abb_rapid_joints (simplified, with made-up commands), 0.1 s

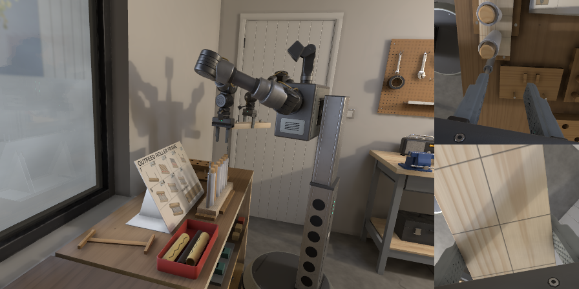R joints 119 38 -122 111 -70 16 -86, 500 -297 290, 0 0 -100, 91 -42 0, 85. L joints 119 41 -118 139 -69 8 102, 382 270 278, 0 0 -100, 99 13 0, 43. Torso joints 823. Camera -304 1420 545, 52 -83 -21, -84 -54 6
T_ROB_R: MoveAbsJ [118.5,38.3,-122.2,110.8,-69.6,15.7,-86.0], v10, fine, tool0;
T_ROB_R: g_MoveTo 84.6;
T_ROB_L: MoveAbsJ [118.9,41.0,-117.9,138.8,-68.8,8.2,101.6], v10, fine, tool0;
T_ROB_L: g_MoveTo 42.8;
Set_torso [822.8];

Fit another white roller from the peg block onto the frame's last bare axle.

T_ROB_R: MoveAbsJ [118.7,38.2,-122.1,110.8,-69.7,15.9,-85.9], v10, fine, tool0;
T_ROB_R: g_MoveTo 74.5;
T_ROB_L: MoveAbsJ [118.1,40.9,-118.2,136.4,-68.9,8.1,101.8], v100, fine, tool0;
T_ROB_L: g_MoveTo 55.8;
